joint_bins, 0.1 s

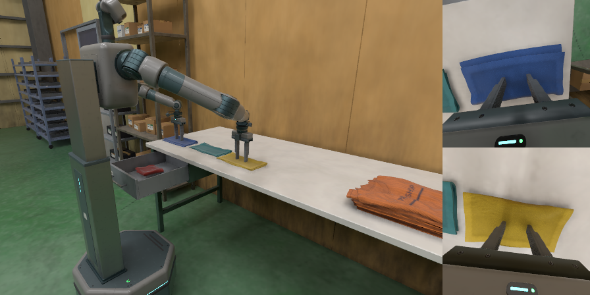R joints 53 47 -74 81 -113 75 34, 617 -381 825, 0 0 -100, -2 -100 0, 59. L joints 66 39 -94 82 73 -69 48, 627 270 826, -1 0 -100, 0 100 0, 58. Torso joints 851. Base. Camera -511 -1357 1356, 67 68 -30, 71 -70 -1

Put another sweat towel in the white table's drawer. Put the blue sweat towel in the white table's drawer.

127 127 128 127 128 127 128 117 127 127 128 126 128 129 127 115 128 128 128 128
